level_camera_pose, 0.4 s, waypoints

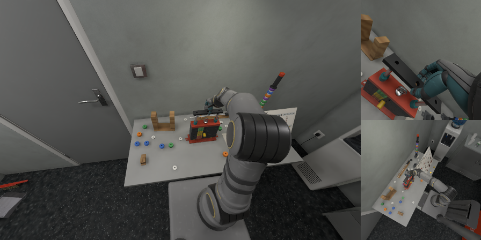R 166 503 515, -1 100 0, -15 0 99, 25, tips 13 19 105, 18 57 105, 3 57 105. Base. Camera 791, 0 75 66, 100 0 0
R541626379499600500485500599025t500500500i500500500m500500500 B500500500

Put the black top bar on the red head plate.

R542629379499600500485500599011t501514497i499492498m500495499
